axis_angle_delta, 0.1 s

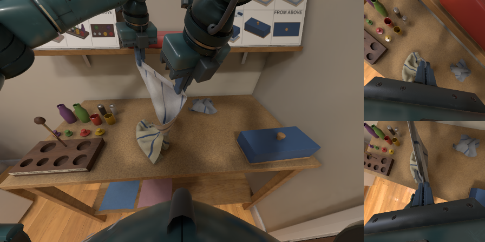R 389 4 376, 42 29 -86, 55 -83 -1, 2. L 606 157 375, 31 20 -93, 56 -83 0, 2. Base. Head 0 41. Camera 113 0 511, 75 0 -66, 0 -100 0

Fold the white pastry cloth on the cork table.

right position: 0.6 1.1 0.0; rotation: -0.20 0.23 0.95 2.2; gripper: 0.0
left position: 0.4 2.1 -0.1; rotation: 0.12 -0.12 0.99 2.3; gripper: 0.0
base: -0.7 0.2 -1.6
